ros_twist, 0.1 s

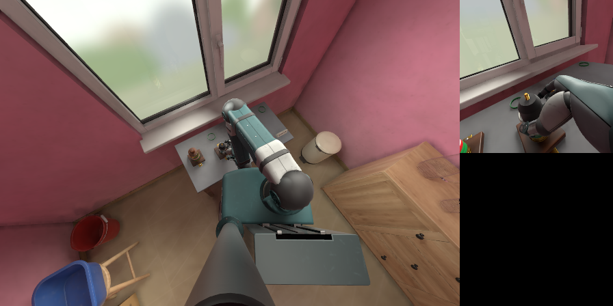R 401 221 89, 26 76 -60, 94 -33 0, 37, tips 16 11 125, 15 82 125, 6 44 71. Camera -4 174 1023, 36 0 -93, 1 -100 0

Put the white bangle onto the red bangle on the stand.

twist: {linear: {x: -0.001, y: 0.001, z: -0.056}, angular: {x: -0.04, y: -0.01, z: -0.01}}
gripper: {position: 0.034}
thumb: {thumb_x: 0.000, thumb_y: 0.000, thumb_z: 0.000}
index: {index_x: 0.000, index_y: 0.000, index_z: 0.000}
middle: {middle_x: 0.000, middle_y: 0.000, middle_z: 0.000}
